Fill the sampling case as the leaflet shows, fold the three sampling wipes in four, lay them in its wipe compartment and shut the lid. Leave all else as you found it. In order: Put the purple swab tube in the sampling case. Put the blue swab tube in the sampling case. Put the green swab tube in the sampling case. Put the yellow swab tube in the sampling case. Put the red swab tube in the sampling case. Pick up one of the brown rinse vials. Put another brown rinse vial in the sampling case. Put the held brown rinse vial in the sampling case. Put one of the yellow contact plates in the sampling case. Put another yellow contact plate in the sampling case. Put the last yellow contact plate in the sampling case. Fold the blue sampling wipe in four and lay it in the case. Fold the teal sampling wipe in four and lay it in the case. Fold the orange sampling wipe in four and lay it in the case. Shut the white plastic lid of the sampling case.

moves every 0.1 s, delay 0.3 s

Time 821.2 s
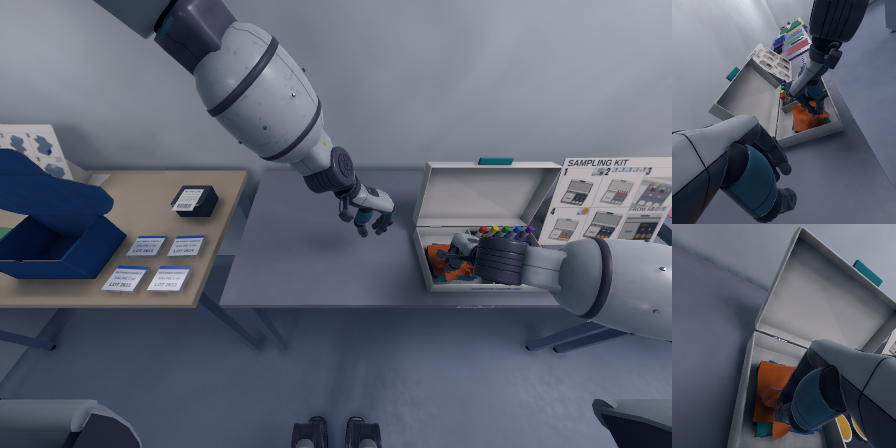C550 R586651335500600500542500591000t521549654i525565655m509556579e666559250 L524626349500600500406500466021t522463653i530421655m506422654e433481325 E500550

R497495497499509500500
R496496497500509499500
R496499497500509499500
R496501497500509499500
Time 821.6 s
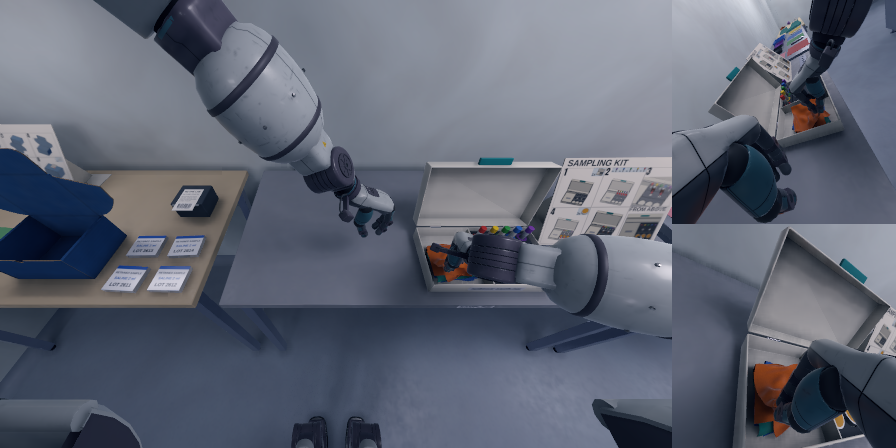C550 R585648333500600500553500585000t522549654i525565655m509556579e665560253 L524626349500600500406500466021t522463653i530421655m506422654e433481325 E500550

R496502497500509500500e494505514
R495503496499509500500
R496504495499509499500
R496505497500509499500
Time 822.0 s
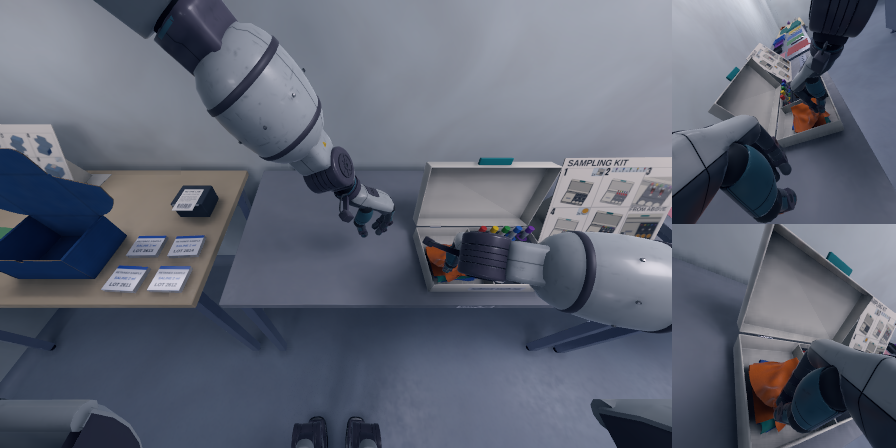C550 R583647332500600500564500577000t521548654i525565655m509556579e663563258 L524626349500600500406500466021t522463653i530421655m506422654e433481325 E500550

R496506497500509500500
R497507497499508500500
R497507497499507499500
R497507498500506499500
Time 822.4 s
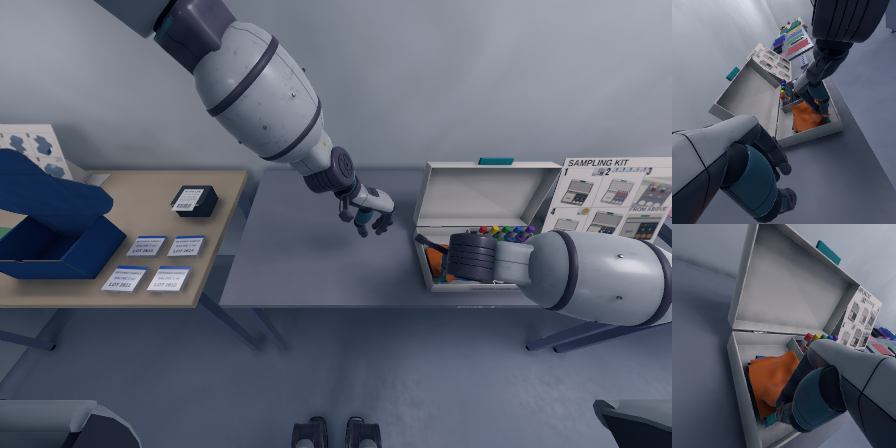C550 R581649330500600500574500567000t519549654i526562654m509556579e660567263 L524626349500600500406500466021t522463653i530421655m506422654e433481325 E500550

R498507498500505500500
R500505499500503500500
R500502499
R499501499
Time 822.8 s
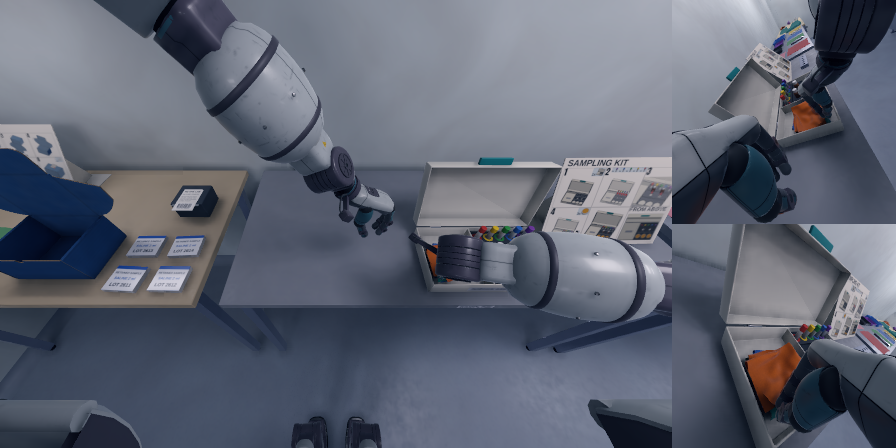C550 R580652329500600500581500559000t519549653i526562654m509556579e658571266 L524626349500600500406500466021t522463653i530421655m506422654e433481325 E500550

hold
hold
R500500500500501500500
hold
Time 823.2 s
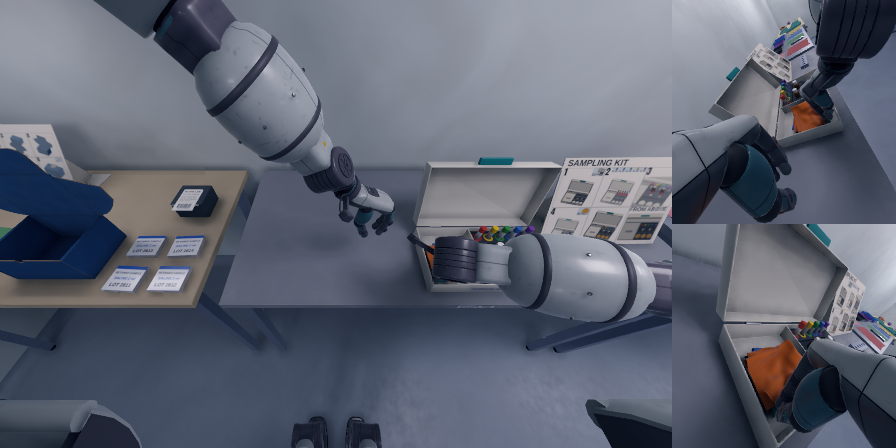C550 R580653329500600500582500558000t519549653i526562654m509556579e658571266 L524626349500600500406500466021t522463653i530421655m506422654e433481325 E500550

hold
R500502500
R500504500
R500504500t504512495i501490496m500499503
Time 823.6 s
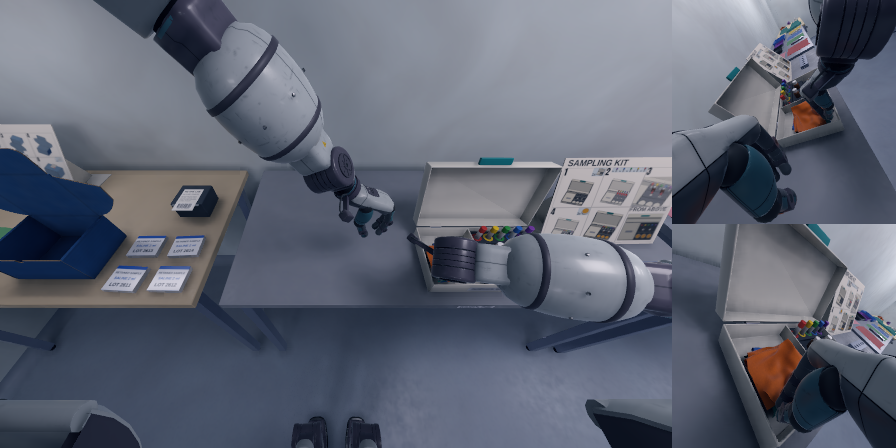C550 R580653329500600500582500557000t519549653i526562654m509556579e658571266 L524626349500600500406500466021t522463653i530421655m506422654e433481325 E500550

Rt503500498i499504499m500498509
Rt503491500i498513501m500500510
Rt503490501i498515501m500498510
Rt502492501i499511501m500500507
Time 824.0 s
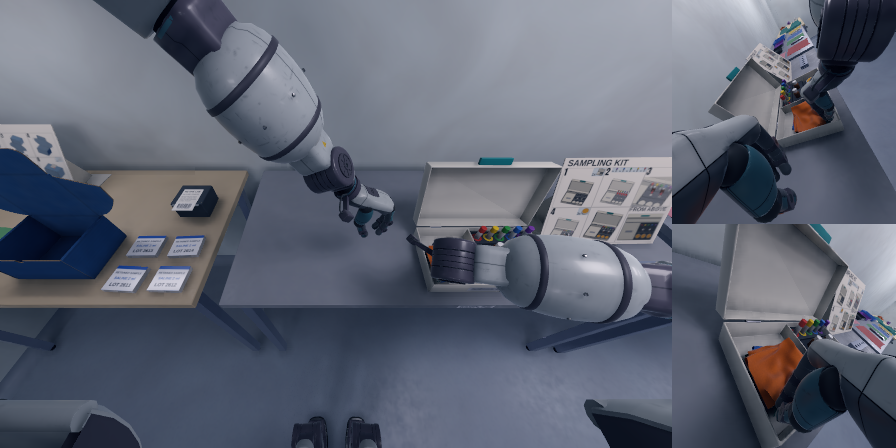C550 R580654329500600500582500557000t518549653i525562654m509555580e658572267 L524626349500600500406500466021t522463653i530421655m506422654e433481325 E500550

Rm500500503
Ri500501500m500501502
hold
hold
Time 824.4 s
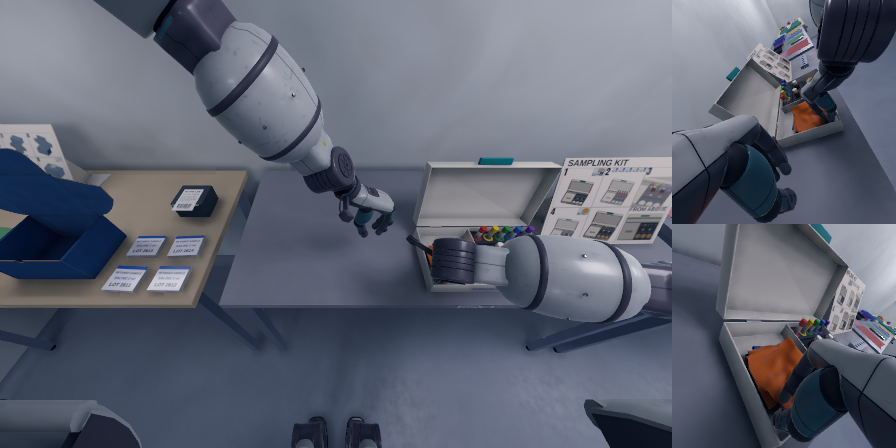C550 R580654329500600500582500557004t521540653i524576655m509554592e658572267 L524626349500600500406500466021t522463653i530421655m506422654e433481325 E500550

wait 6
R500497501500499500500
R500493501500498500500
R500486501500497500500
R501480501500495500500t500498500i500501500
R504476502499491500500t500495500i499504500 L500500500
